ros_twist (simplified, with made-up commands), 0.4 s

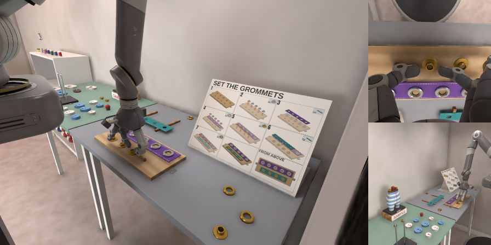R 369 57 33, -1 4 -100, -10 99 4, 35, tips 0 -31 158, 30 120 161, 0 28 160, -30 116 164. Camera 108 -553 435, 59 70 -41, 77 -64 1

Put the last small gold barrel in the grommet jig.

twist: {linear: {x: 0.005, y: -0.174, z: 0.041}, angular: {x: -0.03, y: -0.01, z: -0.13}}
gripper: {position: 0.036}
thumb: {thumb_x: 0.000, thumb_y: 0.000, thumb_z: 0.000}
index: {index_x: 0.000, index_y: 0.005, index_z: -0.004}
middle: {middle_x: 0.000, middle_y: 0.000, middle_z: 0.000}
ring: {ring_x: 0.000, ring_y: 0.010, ring_z: -0.011}
